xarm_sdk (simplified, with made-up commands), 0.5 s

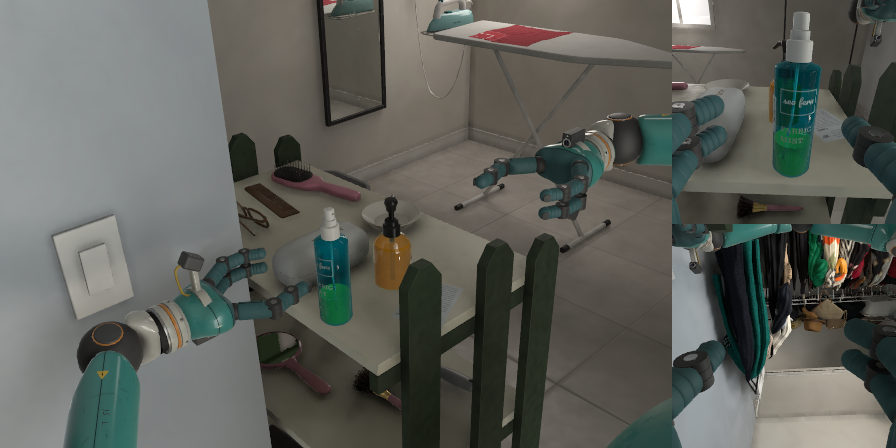R 407 -207 212, 0 100 -1, -100 0 1, 80, tips 0 -49 145, 12 48 147, -12 48 147. L 609 27 104, 1 -100 0, -100 -1 -1, 80, tips 0 49 146, 12 -48 147, -12 -48 147. Camera -48 433 572, 70 -55 -46, -64 -77 -6
right.set_servo_cartesian([406.9, -207.2, 211.5, 139.1, 89.5, -131.1])
right.set_gripper_position(542)
right.move_thumb(0.0, -49.4, 145.4)
right.move_index(11.5, 48.1, 146.9)
right.move_middle(-11.5, 48.1, 146.9)
left.set_servo_cartesian([609.5, 26.9, 103.7, -102.4, -89.5, -167.2])
left.set_gripper_position(537)
left.move_thumb(0.0, 48.8, 145.9)
left.move_index(11.5, -47.9, 146.6)
left.move_middle(-11.5, -47.9, 146.6)

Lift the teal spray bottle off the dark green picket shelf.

right.set_servo_cartesian([406.8, -207.2, 211.2, 138.3, 89.4, -131.9])
right.set_gripper_position(544)
right.move_thumb(0.0, -49.5, 145.3)
right.move_index(11.5, 48.5, 146.9)
right.move_middle(-11.5, 48.5, 146.9)
left.set_servo_cartesian([599.2, -15.9, 100.4, -111.3, -89.5, -158.3])
left.set_gripper_position(453)
left.move_thumb(0.0, 43.8, 145.9)
left.move_index(11.5, -39.6, 146.6)
left.move_middle(-11.5, -39.6, 146.6)
